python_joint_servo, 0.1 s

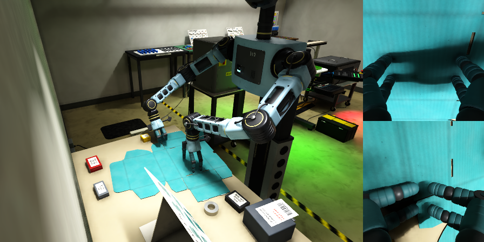R joints 46 37 -69 60 95 -69 -76, 472 -191 6, -17 47 -86, 11 88 46, 10, tips 19 -13 110, 19 13 109, -19 13 109, -19 -15 111. L joints 52 21 -87 88 54 -77 -21, 403 40 16, 0 0 -100, 1 100 0, 95, tips 18 56 131, 19 -56 131, -19 -55 132, -19 55 131. Torso joints 843. Base. Camera 774 839 689, -33 -83 -46, -93 37 -1
right.servo_j([0.808, 0.638, -1.210, 1.055, 1.665, -1.208, -1.318])
right.gripper.move(0.010)
right.move_thumb(0.019, -0.013, 0.110)
right.move_index(0.019, 0.013, 0.109)
right.move_middle(-0.019, 0.013, 0.109)
right.move_ring(-0.019, -0.015, 0.111)
left.servo_j([0.900, 0.367, -1.527, 1.527, 0.947, -1.352, -0.365])
left.gripper.move(0.095)
left.move_thumb(0.018, 0.056, 0.131)
left.move_index(0.019, -0.056, 0.131)
left.move_middle(-0.019, -0.055, 0.132)
left.move_ring(-0.019, 0.055, 0.131)
torso.move(0.843)
base.move(0.000, 0.000, 0.000)

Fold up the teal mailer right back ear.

right.servo_j([0.805, 0.628, -1.205, 1.015, 1.676, -1.219, -1.350])
right.move_ring(-0.019, -0.020, 0.116)
left.servo_j([0.892, 0.357, -1.534, 1.495, 0.945, -1.338, -0.380])
left.gripper.move(0.096)
left.move_thumb(0.018, 0.056, 0.132)
left.move_index(0.019, -0.055, 0.132)
left.move_middle(-0.019, -0.056, 0.132)
left.move_ring(-0.019, 0.054, 0.131)
torso.move(0.842)
base.move(0.000, 0.000, -0.001)
